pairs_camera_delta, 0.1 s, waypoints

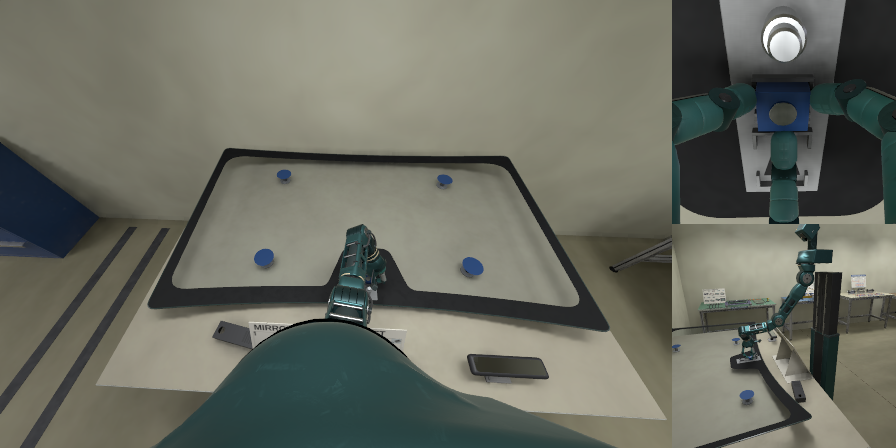R 127 213 893, -2 62 78, -85 -43 32, 33, tips 0 -29 151, 24 14 152, -15 9 149. Base. Camera 900, 0 -61 -79

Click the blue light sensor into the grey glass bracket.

position x=+10 y=-26 z=-18 rotation rx=-0.2 ry=+0.1 rz=+0.2 grip=+34 thumb thumb_x=+0 thumb_y=-19 thumb_z=+1 index index_x=+15 index_y=+8 index_z=+1 middle middle_x=-22 middle_y=+12 middle_z=+4 | base forward=+0 left=+0 turn_left=+0.0
